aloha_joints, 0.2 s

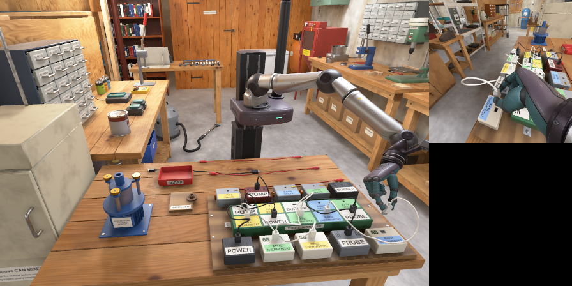R joints -37 78 -28 38 -32 66 151, 777 182 148, 63 -10 -77, -6 -99 8, 5, tips 15 32 124, 16 60 125, 7 45 62, -10 42 56, -22 42 51. Torso joints 774. Base. Camera 1284 -422 670, -88 14 -45, 16 99 -1
[-0.649, 1.363, -0.482, 0.665, -0.554, 1.145, 2.642, 0.05, 0.015, 0.032, 0.124, 0.016, 0.060, 0.125, 0.007, 0.045, 0.062, -0.010, 0.042, 0.056, -0.022, 0.042, 0.051, 0.774, 0.000, 0.000, 0.000]

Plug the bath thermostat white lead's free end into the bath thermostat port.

[-0.644, 1.475, -0.504, 0.574, -0.550, 1.134, 2.756, 0.00, 0.016, 0.046, 0.119, 0.018, 0.046, 0.120, 0.007, 0.045, 0.062, -0.010, 0.043, 0.056, -0.022, 0.042, 0.051, 0.774, 0.000, 0.000, 0.000]
